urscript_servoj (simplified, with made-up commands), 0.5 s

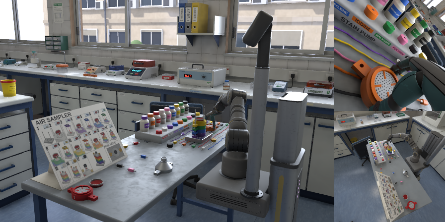R joints 70 47 13 64 20 42 -52, 398 -491 33, 0 0 -100, 91 -41 0, 74, tips 13 -3 105, 18 84 105, 3 83 106. Torso joints 438. Base. Camera -348 1342 606, 49 -84 -24, -86 -51 1
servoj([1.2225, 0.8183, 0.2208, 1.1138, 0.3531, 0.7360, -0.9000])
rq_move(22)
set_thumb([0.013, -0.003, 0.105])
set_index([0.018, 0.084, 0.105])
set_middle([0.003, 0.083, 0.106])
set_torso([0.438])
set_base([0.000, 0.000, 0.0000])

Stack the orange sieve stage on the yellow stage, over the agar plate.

servoj([1.2183, 0.7937, 0.2185, 1.0029, 0.3375, 0.8825, -0.8846])
rq_move(68)
set_thumb([0.014, 0.017, 0.105])
set_index([0.017, 0.071, 0.107])
set_middle([0.003, 0.078, 0.106])
set_base([0.000, 0.000, -0.0001])
